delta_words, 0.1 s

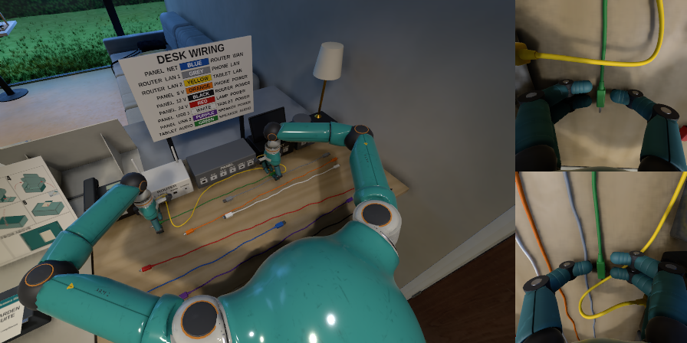R 53 751 698, 1 100 -1, -50 1 87, 23, tips 0 -20 130, 12 20 130, -12 19 131. L -380 754 453, 0 100 1, 49 0 -87, 23, tips 0 20 129, 12 -19 130, -12 -20 130. Base. Camera 754, -1 72 69, 100 1 0

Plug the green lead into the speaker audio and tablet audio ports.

R right 0 close 5t500505500i500495500m500495500 L down 1 close 5t500496500i500505500m500505500 B500500500
